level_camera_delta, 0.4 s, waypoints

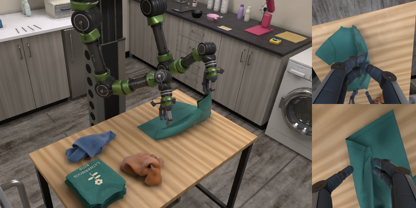R 97 940 1253, 0 100 0, -33 0 94, 41, tips 0 -31 142, 12 28 149, -12 26 149. L 324 823 1366, 0 100 -1, 41 -1 -91, 0, tips 0 -2 143, 12 -5 147, -12 3 144. Base. Camera 1851, 3 56 83, 100 -5 0

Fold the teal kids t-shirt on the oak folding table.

R499524529500500500497t500503502i500499498m500501499 L500500500t500475481i500526484m500517489 B500500500
